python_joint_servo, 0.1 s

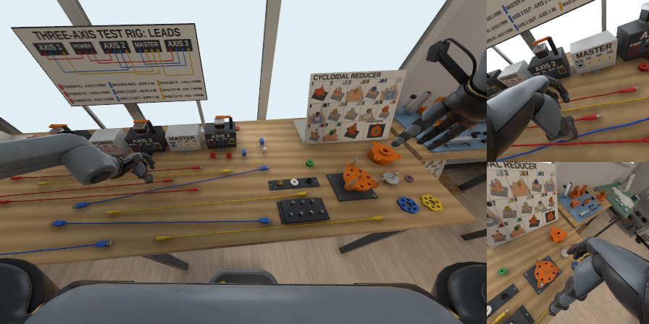R joints 65 124 -54 117 -84 84 -98, 419 -401 285, -1 25 -97, 41 -88 -23, 96, tips 17 -13 122, 29 106 123, 6 107 125, -18 107 121. L joints 75 109 -100 121 -117 32 -105, 467 343 61, 5 -25 -97, -91 -40 6, 15, tips 17 -24 107, 26 -67 108, 6 -44 75, -13 -40 67. Torso joints 651. Base. Camera 126 1 559, 62 0 -78, 1 -100 0
right.servo_j([1.131, 2.171, -0.950, 2.043, -1.467, 1.462, -1.702])
right.gripper.move(0.096)
right.move_thumb(0.017, -0.013, 0.122)
right.move_index(0.029, 0.106, 0.123)
right.move_middle(0.006, 0.107, 0.125)
right.move_ring(-0.018, 0.107, 0.121)
left.servo_j([1.303, 1.908, -1.738, 2.107, -2.046, 0.550, -1.827])
left.gripper.move(0.015)
left.move_thumb(0.017, -0.024, 0.107)
left.move_index(0.026, -0.067, 0.108)
left.move_middle(0.006, -0.044, 0.075)
left.move_ring(-0.013, -0.040, 0.067)
torso.move(0.651)
base.move(0.000, 0.000, 0.000)

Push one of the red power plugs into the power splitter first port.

left.servo_j([1.304, 1.909, -1.737, 2.109, -2.048, 0.553, -1.824])
left.gripper.move(0.014)
left.move_thumb(0.017, -0.024, 0.108)
left.move_index(0.026, -0.066, 0.109)
left.move_ring(-0.013, -0.040, 0.066)
